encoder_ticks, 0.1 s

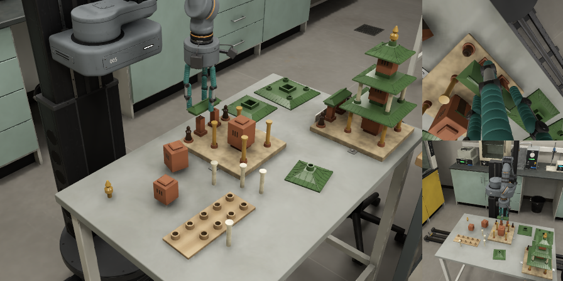R joints -87 88 31 135 -6 17 85, 336 150 120, 0 -1 -100, -100 -3 0, 60. Torso joints 827. Camera 1225 -765 856, -56 60 -57, 73 68 0
1055,3053,2401,3579,1978,2241,3014,60,827

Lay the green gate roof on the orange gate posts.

1031,3042,2441,3573,2015,2198,3041,53,828
